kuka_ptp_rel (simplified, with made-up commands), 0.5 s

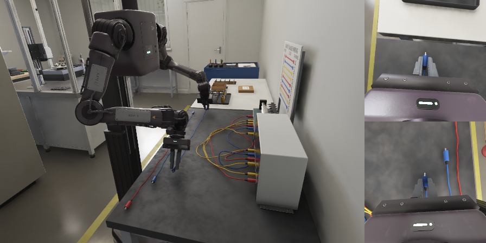R joints -11 33 -32 107 -23 -98 150, 306 -261 29, 1 -50 -86, -100 -1 0, 13. L joints -23 50 -1 97 -50 -69 157, 308 499 30, 0 50 -87, 100 0 0, 12. Torso joints 909. Base. Camera 574 -964 551, -28 88 -39, 96 28 -5

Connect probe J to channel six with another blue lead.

R: PTP_REL {A1 0.66, A2 1.08, A3 3.30, A4 6.85, A5 -5.53, A6 -0.92, A7 -10.31}
R: GRIP(0.3)
L: PTP_REL {A1 0.11, A2 -5.69, A3 3.73, A4 10.86, A5 -3.43, A6 -7.45, A7 -11.75}
L: GRIP(0.3)
